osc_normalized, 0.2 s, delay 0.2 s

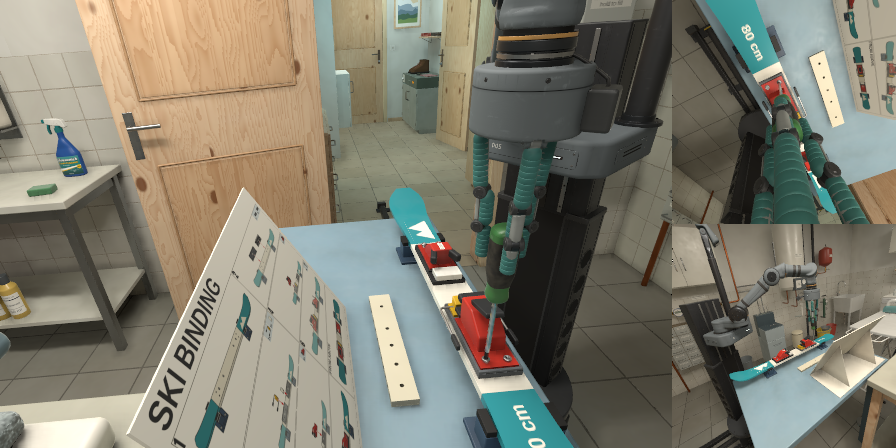R 599 276 239, -1 -1 -100, 97 -24 0, 31. Base. Camera 960 476 471, -49 -75 -45, -81 58 -7

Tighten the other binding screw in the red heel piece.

[0.006, 0.004, 0.000, -0.008, -0.003, -0.684, 0.75, 0.000, 0.000, 0.000]
